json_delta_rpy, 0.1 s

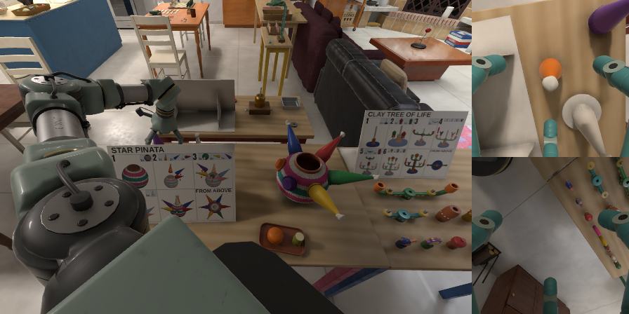R 592 -204 464, -1 0 -100, 91 -41 0, 110, tips 0 -63 147, 55 31 147, -54 31 147. L 318 670 176, -18 26 -95, 45 88 15, 102, tips 0 57 147, 51 -30 147, -52 -30 147. Base. Head 43 47. Camera 84 57 721, 50 46 -73, 68 -73 0

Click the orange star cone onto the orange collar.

{"right": {"grip": 0.78}, "left": {"position": {"x": 0.3, "y": -0.1, "z": -17.7}, "grip": 0.68, "middle": {"middle_x": 0.9, "middle_y": 0.6, "middle_z": 0.0}}}
